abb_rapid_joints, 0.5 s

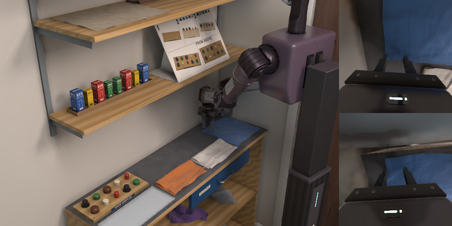R joints 31 -3 -12 45 6 -75 83, 589 -169 851, 2 -9 -100, -98 -21 0, 44. L joints 36 -7 -27 39 -33 -70 -20, 548 19 851, 0 0 -100, -98 -21 0, 44. Torso joints 916. Base. Camera -930 1397 1966, 71 -53 -45, -60 -80 -1
T_ROB_R: MoveAbsJ [30.9,-3.0,-11.7,44.7,6.3,-75.2,83.3], vmax, fine, tool0;
T_ROB_R: g_MoveTo 44.1;
T_ROB_L: MoveAbsJ [35.5,-6.6,-27.3,39.0,-33.0,-70.3,-20.4], vmax, fine, tool0;
T_ROB_L: g_MoveTo 44.0;
Set_torso [915.9];
Set_base [0.0,0.0,0.0];

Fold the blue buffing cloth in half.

T_ROB_R: MoveAbsJ [32.7,-3.5,-11.2,39.3,6.0,-71.5,83.4], vmax, fine, tool0;
T_ROB_L: MoveAbsJ [37.5,-7.6,-28.8,32.8,-30.1,-66.2,-22.6], vmax, fine, tool0;
Set_base [0.0,-0.1,0.0];
